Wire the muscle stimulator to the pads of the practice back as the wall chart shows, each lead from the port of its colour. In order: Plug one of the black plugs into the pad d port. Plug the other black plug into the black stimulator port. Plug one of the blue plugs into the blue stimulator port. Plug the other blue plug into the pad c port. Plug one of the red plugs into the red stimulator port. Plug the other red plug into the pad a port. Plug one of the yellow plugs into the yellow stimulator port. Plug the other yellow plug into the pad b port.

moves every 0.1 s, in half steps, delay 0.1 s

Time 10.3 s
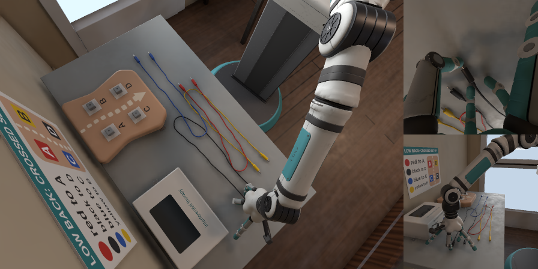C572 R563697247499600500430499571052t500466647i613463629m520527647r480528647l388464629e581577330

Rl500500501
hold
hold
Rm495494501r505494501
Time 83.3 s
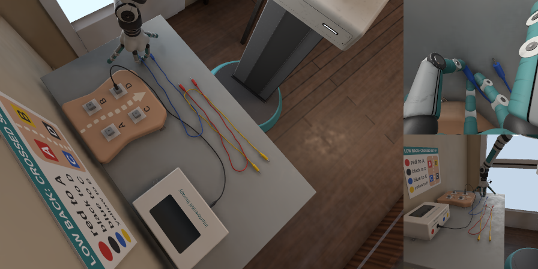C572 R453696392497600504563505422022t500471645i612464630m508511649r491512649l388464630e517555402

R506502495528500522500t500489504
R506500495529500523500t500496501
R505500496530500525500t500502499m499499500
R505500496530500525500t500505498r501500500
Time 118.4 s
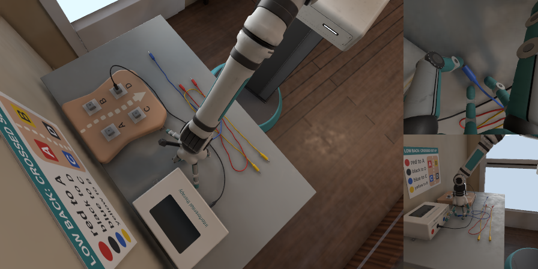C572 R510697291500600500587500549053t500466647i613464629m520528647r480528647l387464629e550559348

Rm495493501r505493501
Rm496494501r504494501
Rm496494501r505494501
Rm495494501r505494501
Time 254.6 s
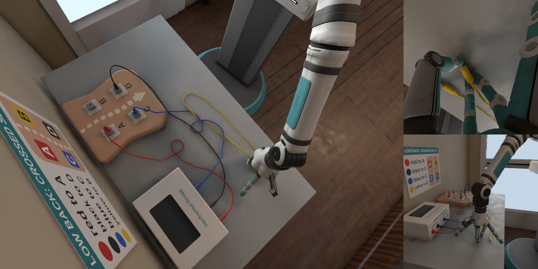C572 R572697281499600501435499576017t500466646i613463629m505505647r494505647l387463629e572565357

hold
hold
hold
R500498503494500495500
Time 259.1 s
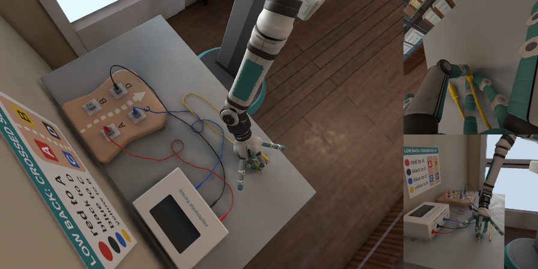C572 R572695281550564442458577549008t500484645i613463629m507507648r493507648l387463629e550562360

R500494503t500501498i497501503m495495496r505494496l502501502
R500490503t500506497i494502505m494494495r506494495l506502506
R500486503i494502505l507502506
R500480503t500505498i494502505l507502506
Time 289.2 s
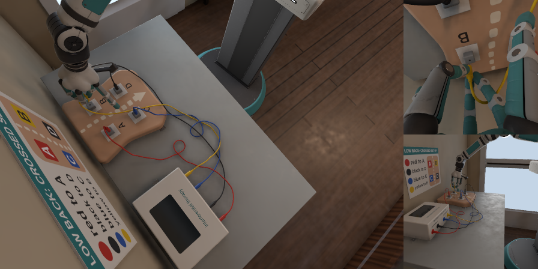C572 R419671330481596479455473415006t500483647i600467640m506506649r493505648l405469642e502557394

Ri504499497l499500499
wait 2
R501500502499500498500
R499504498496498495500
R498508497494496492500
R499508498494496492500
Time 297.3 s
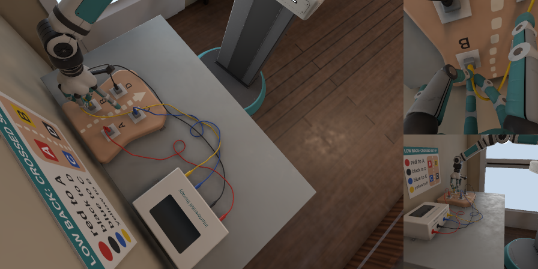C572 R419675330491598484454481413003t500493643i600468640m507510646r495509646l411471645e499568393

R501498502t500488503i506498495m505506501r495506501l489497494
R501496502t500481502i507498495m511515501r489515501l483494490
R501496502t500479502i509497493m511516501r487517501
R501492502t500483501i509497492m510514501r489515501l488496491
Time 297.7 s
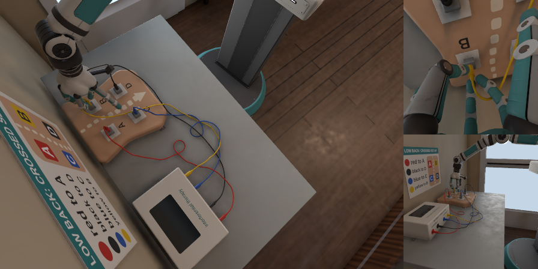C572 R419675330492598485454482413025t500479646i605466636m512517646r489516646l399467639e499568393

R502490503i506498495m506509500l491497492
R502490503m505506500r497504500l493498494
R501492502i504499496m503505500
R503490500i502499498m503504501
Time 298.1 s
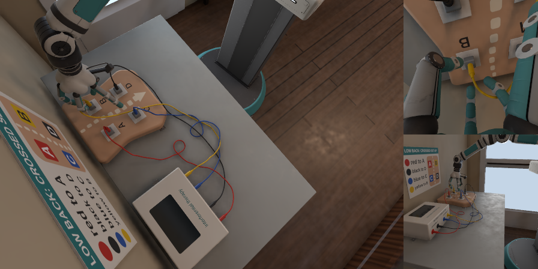C572 R419674330491598484454482413051t500466647i611464631m520527646r480527647l388463630e499567393

R504486502
R504482505
R502476506
R503468508m500501500
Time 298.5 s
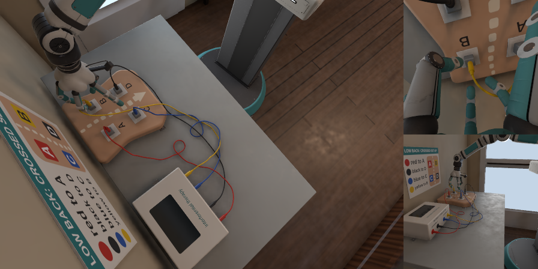C572 R419671331491598484454482413053t500466647i613463629m522529647r480528647l387463629e500564394

R506456508
R507446510m499500500
R507440513
R507444513m499498500
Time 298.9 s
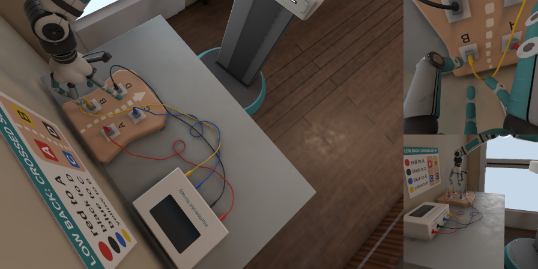C572 R420661332491598484454482413053t500466647i613463629m521530647r480528647l387463629e501557395

R505452511
R504466509
R505478506
R502488503
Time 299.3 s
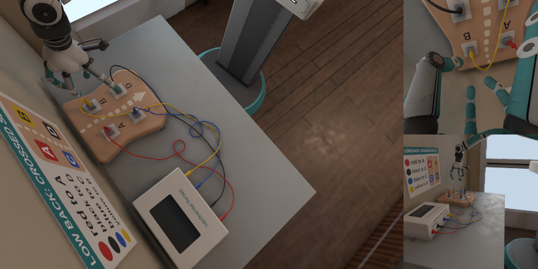C572 R421652334491598484454482413052t500466647i613463629m520528647r480528647l387463629e503549397

hold
hold
R506488505t500496500m502503500r498503500
R513474511t500493500m504505500r496505500
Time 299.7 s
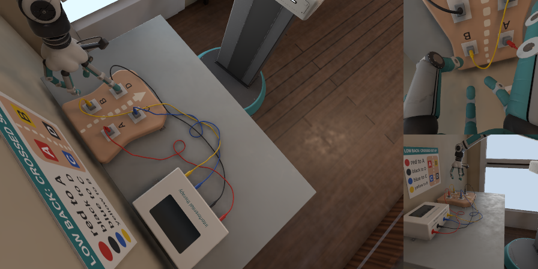C572 R421651335492598484454482413052t500466647i613463629m520528647r480528647l387463629e503548397

R520460518r496505500
R530452525m502503500
R543446536
R554448544
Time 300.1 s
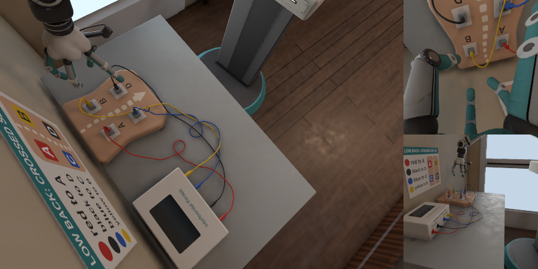C572 R426643339491598484454482413065t500459647i613463629m524532647r476533647l387463629e507539400

R561458550
R563468553
R558478549
R549484541
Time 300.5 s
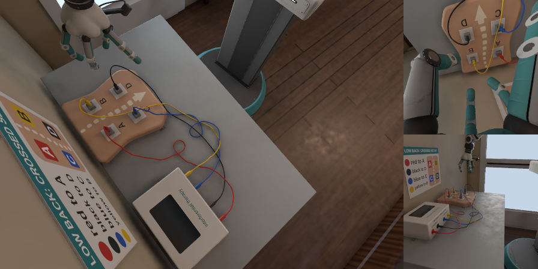C572 R439634350491598484454481413065t500459647i613463629m524533647r476533647l387463629e517523408

R536490529
R522494521
R511496512
hold
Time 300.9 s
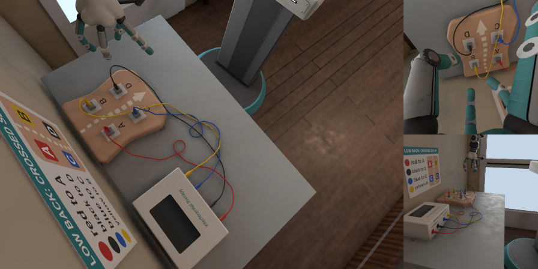C572 R446633355491598484454482413065t500459647i613463629m524533647r476533647l387463629e523516412

hold
hold
hold
hold
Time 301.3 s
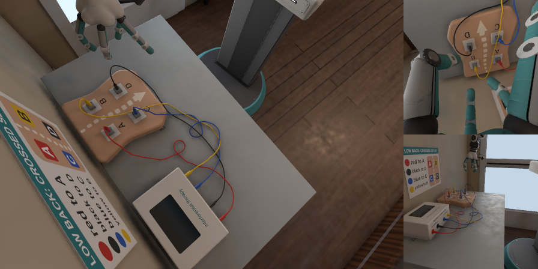C572 R446633355491598484454482413065t500459647i613463629m524533647r476533647l387463629e523516412

hold
hold
hold
hold
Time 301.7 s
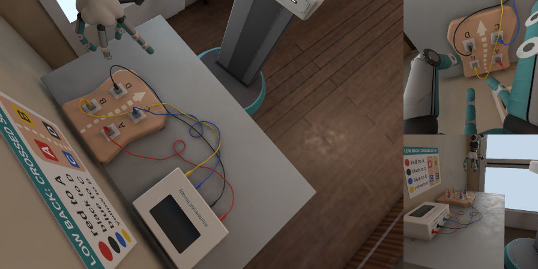C572 R446633355491598484454482413065t500459647i613463629m524533647r476533647l387463629e523516412

hold
hold
hold
hold
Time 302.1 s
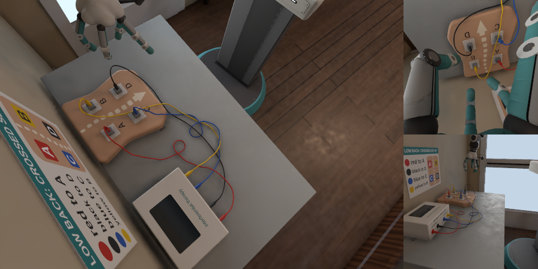C572 R446633355491598484454482413065t500459647i613463629m524533647r476533647l387463629e523516412

done
